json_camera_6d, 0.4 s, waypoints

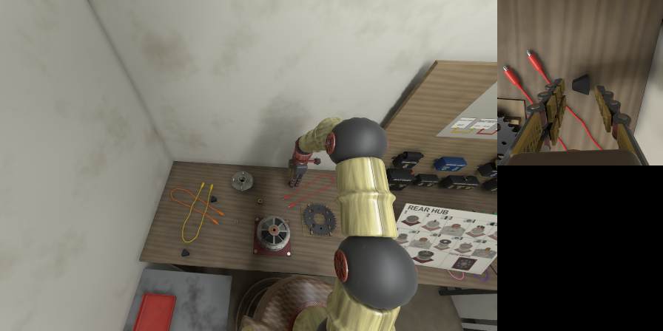R 235 75 1052, 0 57 82, -4 -82 57, 43. Base. Camera 973, 0 -57 -82
{"arm": {"position": [0.235, 0.075, 1.052], "rotation": [-0.999, 0.034, -0.023, -0.041, -0.818, 0.574], "gripper": 0.043}, "base": [0.000, 0.000, 0.000]}

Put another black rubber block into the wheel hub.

{"arm": {"position": [0.235, 0.091, 1.076], "rotation": [-0.999, 0.041, -0.027, -0.049, -0.822, 0.567], "gripper": 0.043}, "base": [0.000, 0.000, 0.000]}
